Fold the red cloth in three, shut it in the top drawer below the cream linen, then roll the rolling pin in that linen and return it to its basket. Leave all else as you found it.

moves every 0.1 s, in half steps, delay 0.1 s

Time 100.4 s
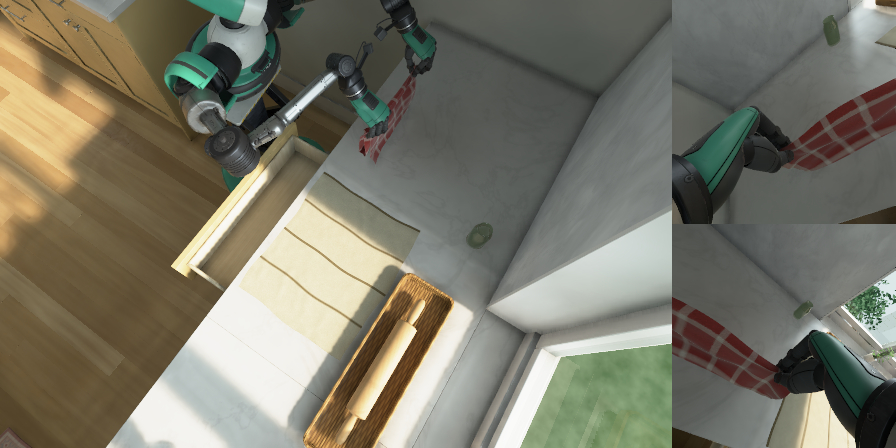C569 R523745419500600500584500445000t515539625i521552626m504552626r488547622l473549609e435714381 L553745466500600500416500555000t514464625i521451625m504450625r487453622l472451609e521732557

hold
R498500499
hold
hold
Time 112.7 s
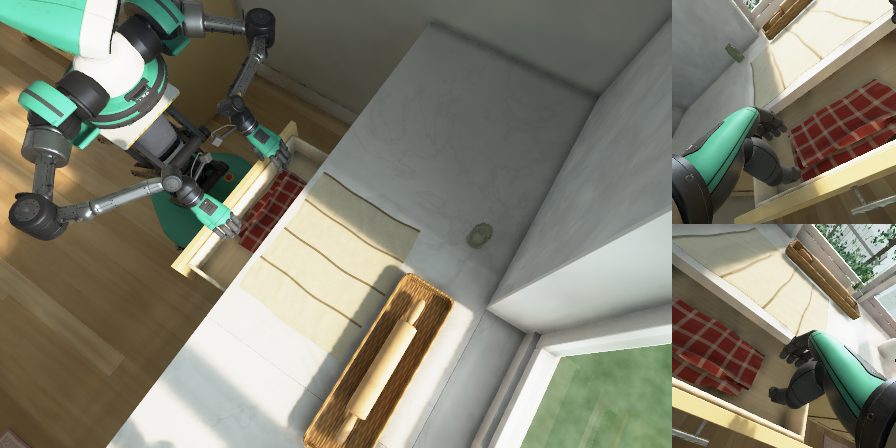C569 R413779361501600500583500445049t515515625i521579626m504579625r487579621l472582609e310731346 L439787414505600497416506555066t515493625i521412626m504412626r487412622l472410609e434748513

R436442449 L387512502494500489500r500493500
R440446453 L388510501492502488500e494518449
R449454461 L388512501492502488500e489520440
R459462467 L392518502491500486500e484524430
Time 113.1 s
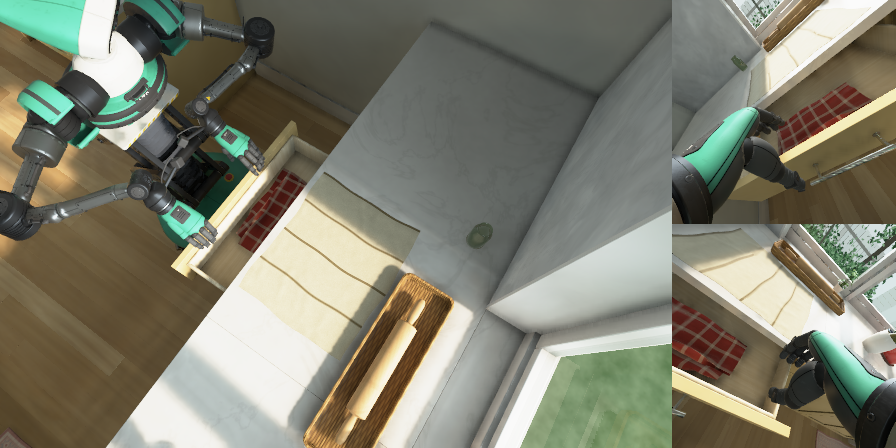C569 R401768351501600500584499445049t515515625i521579626m504579625r487580621l472582609e296729346 L417788414514599491417516554092t515506625i521399626m504400626r487400622l472401605e433752506

R469470475 L408536502487500481500e478530433
R478480483 L429558502485500474500e475536444
R488490492 L459570501481500470500e476534461
R497496497 L483578501479500469500e478532473
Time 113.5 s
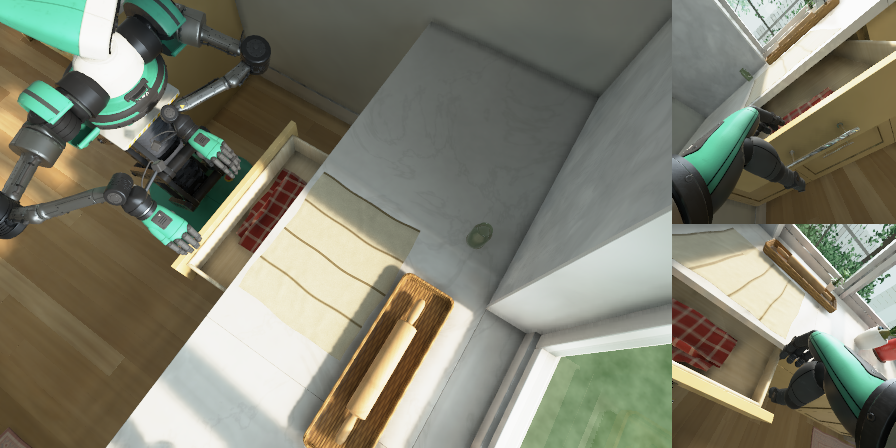C569 R394762346501600500583500445049t515515625i521579626m504579625r487580621l472582609e289729347 L400793414524596484420529552092t515506625i521399626m504400626r487399622l472401605e430758494

L500578500479500469500e482530481
R503500500500498500500 L508574497481500470500e480530480
R500500500 L516566490481500473500
L520556486483502474500e480534493
